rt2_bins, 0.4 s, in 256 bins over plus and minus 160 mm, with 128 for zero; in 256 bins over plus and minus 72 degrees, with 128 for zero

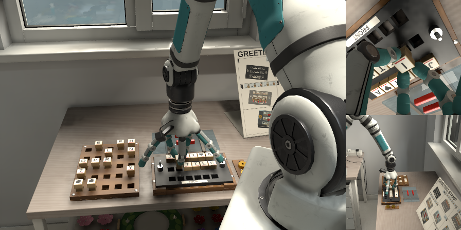R 388 -333 803, 0 0 -100, 48 -87 0, 23, tips 0 -19 147, 105 -34 135, 12 17 146, -12 16 146, -106 -34 135. Base. Camera 100 367 1350, 35 -80 -48, -92 -40 -1

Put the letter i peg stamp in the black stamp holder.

0 127 129 127 128 128 127 224 128 128 128 128 128 128 128 128 128 128 128 128 128 128 128 128 128 128
